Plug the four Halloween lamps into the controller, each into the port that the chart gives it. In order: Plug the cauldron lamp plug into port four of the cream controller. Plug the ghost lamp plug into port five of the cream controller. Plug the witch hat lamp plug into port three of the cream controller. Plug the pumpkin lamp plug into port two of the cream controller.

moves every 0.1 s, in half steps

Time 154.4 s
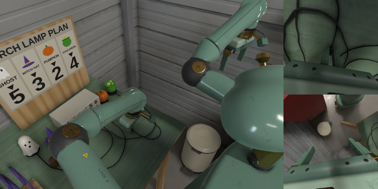C544 R594618407500600499419500441110e545594365 L488679373486599510443500418011e458603309

L500500500
hold
hold
L496486498
L490470498
L478448495
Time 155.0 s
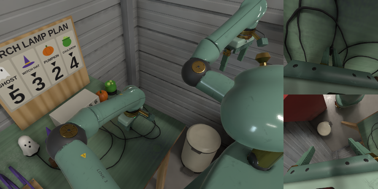C544 R594618407500600499419500441110e545594365 L486675372486599510443500418011e457602308

L464434492
L443446487
L421468484
L409486484500502500500
L405498483
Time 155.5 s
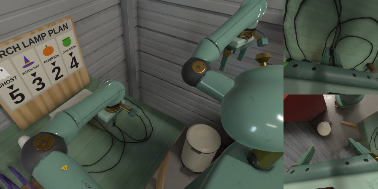C544 R594618407500600499419500441110e545594365 L467665369486599510442500418011e449597298

L405502481
L407502482500502502500
L410504488
L418506496
L432510509500500500500
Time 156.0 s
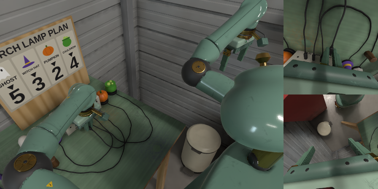C544 R594618407500600500419500441110e545594365 L443666367486599510441500419011e442601289

L447516518
L463516520
L477512517
L490504510
L498500504
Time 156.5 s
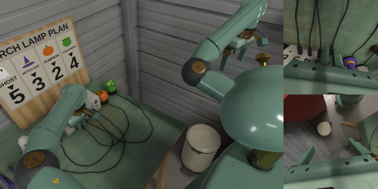C544 R594618407500600500419500441110e545594365 L435669371486599510441500419011e444606293

L500498500
hold
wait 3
L496500506
L489502512498500498500
L487502511
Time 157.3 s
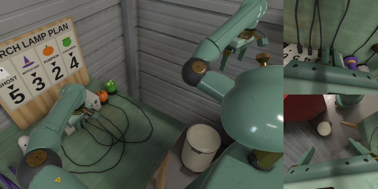C544 R594618407500600500419500441110e545594365 L434670372487599509441500419011e445607294

L490500510
L488498507
L488498507
L488498509
L486498509
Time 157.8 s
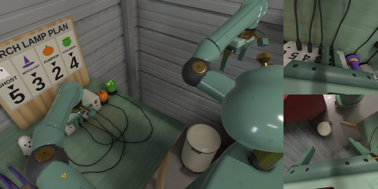C544 R594618407500600500419500441110e545594365 L432670374488599508441500419011e447608298

hold
hold
L498498500
L504498496
hold
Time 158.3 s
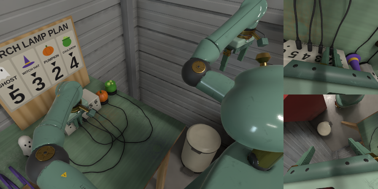C544 R594618408500600499419500441110e545594365 L431670375487599509441500419011e447608297

hold
hold
L498498500
L494498504
hold
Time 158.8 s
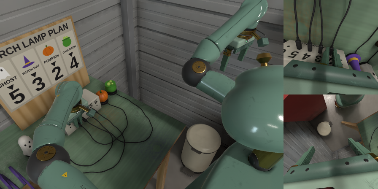C544 R594618407500600500419500441110e545594365 L431670375488599509441500419011e447609298

hold
L496498502
L498498500
hold
hold
hold
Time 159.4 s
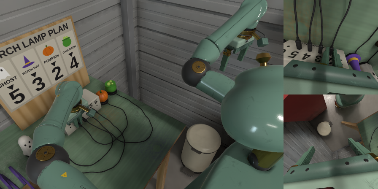C544 R594618407500600500419500441110e545594365 L431670375487599509441500419011e447608298

L498498500500500500515
L498498500500500500513
hold
L502498500
L504490498
